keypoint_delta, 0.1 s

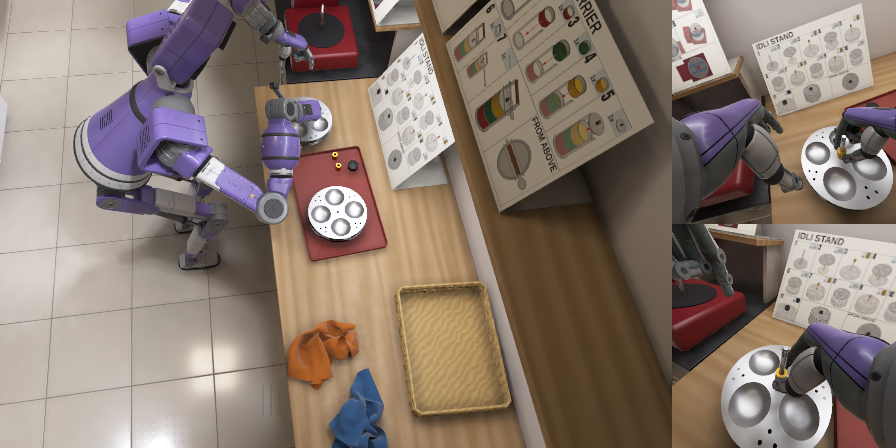R 0 1463 1114, -12 90 41, 96 0 27, 5, tips 16 32 125, 16 60 126, 6 44 68, -10 41 61. L -30 1368 1217, 8 96 -27, -96 1 -28, 52, tips 15 -1 124, 15 -92 125, 6 -44 74, -10 -40 66. Base. Camera 1551, 6 90 44, 100 -7 0

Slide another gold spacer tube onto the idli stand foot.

R500512500505500502495500499t500503499i500496499m500500500r500500500 L500500500t500500500i500500500m500500500r500500500
